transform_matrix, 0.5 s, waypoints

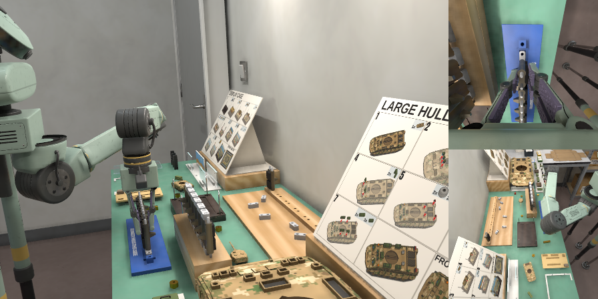R 455 -153 886, 0 0 -100, -100 1 0, 18. Base. Camera 412 -1143 1275, 24 95 -22, 96 -26 -6
matrix: -0.006 -1.000 0.001 0.455 -1.000 0.006 0.000 -0.153 0.000 -0.001 -1.000 0.886; gripper: 0.018
base: 0.000 0.000 0.000

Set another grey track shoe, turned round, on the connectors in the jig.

matrix: -0.006 -1.000 0.001 0.455 -1.000 0.006 -0.001 -0.154 0.001 -0.001 -1.000 0.885; gripper: 0.029
